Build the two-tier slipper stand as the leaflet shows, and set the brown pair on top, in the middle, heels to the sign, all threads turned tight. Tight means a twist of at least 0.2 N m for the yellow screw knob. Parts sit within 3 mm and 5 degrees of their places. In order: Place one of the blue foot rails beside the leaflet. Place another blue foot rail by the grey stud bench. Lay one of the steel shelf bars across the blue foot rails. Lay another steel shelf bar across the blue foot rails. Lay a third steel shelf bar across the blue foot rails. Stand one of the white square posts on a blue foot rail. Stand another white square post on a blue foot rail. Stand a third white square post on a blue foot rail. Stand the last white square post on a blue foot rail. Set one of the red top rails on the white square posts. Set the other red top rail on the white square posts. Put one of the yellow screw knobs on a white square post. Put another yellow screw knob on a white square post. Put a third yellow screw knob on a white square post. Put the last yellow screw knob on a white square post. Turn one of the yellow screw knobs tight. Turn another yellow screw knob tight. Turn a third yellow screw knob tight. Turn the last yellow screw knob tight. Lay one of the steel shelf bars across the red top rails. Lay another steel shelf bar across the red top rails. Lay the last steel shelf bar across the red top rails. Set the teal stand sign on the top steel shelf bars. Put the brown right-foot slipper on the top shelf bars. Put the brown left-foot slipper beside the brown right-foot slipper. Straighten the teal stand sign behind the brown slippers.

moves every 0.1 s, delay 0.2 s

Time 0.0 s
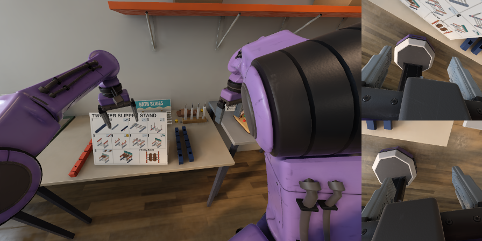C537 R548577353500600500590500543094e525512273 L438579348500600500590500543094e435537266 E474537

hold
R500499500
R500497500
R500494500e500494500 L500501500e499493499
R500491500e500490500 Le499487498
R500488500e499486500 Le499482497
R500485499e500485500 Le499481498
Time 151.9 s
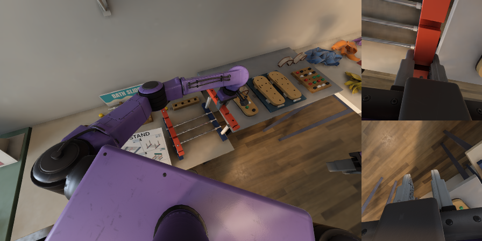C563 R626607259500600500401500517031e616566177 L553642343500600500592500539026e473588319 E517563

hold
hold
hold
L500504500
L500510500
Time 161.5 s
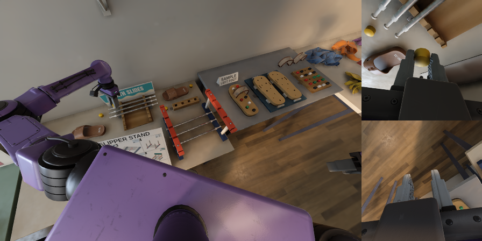C563 R626607259500600500401500517031e616566177 L404648354486596476585500447026e378580294 E517563

L563481509500517500500
L564482500500516500500
L564484491500516500500e523507523
L563486484500515500500e523506521
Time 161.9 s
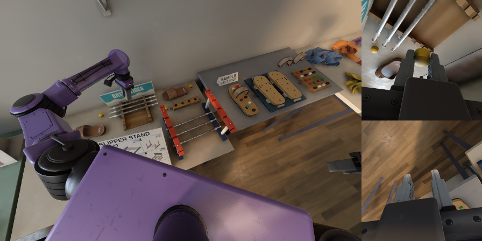C563 R626607259500600500401500517031e616566177 L425641360481596480572500431026e387584304 E517563

L562487478500514500500e522505519
L560488474500513500500e524502520
L559489470500513500500e523500519
L557490467499512500500e525499519
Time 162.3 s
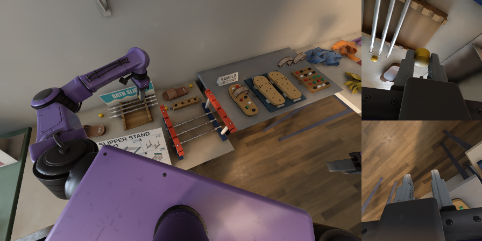C563 R626607260500600500401500517031e616566177 L446637355477596484559501419026e395586311 E517563

L556491464499511499500e527494520
L553492463499510499500e528490520
L546493465500509499500e526491517
L537494470500507500500e524494514
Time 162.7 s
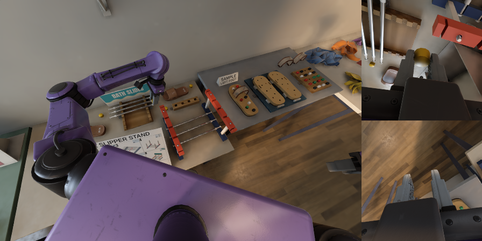C563 R626607260500600500401500517031e616566177 L466633344475596487546500411026e404584318 E517563

L523496481
L511498491499502500500
hold
hold
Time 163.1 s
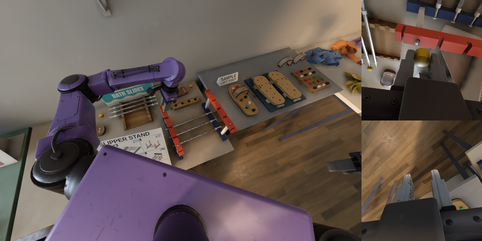C563 R626607260500600500401500517031e616566178 L478631334474596489539500408026e410583322 E517563

hold
L500500500
L496504502
L488511507
